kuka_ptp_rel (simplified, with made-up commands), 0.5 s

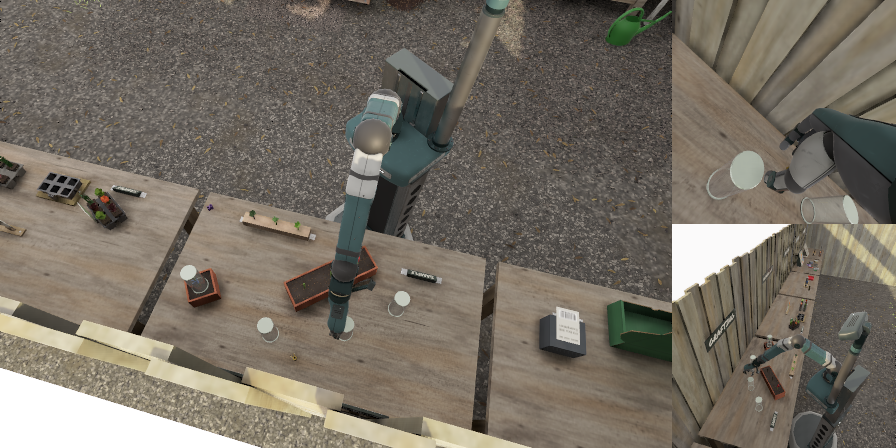R joints -35 52 89 2 0, 586 392 172, 0 0 -100, 82 58 0, 24, tips 15 20 124, 15 73 125, 7 44 74. Torso joints 818. Base. Camera 783 569 1376, -31 -33 -89, -76 65 2

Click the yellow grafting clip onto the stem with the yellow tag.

PTP_REL {A1 5.80, A2 13.67, A3 -22.75, A4 8.88, A5 -0.16}
GRIP(11.7)
SET_thumb({thumb_x 0.0, thumb_y 4.9, thumb_z 0.1})
SET_index({index_x 0.5, index_y -4.0, index_z -0.4})
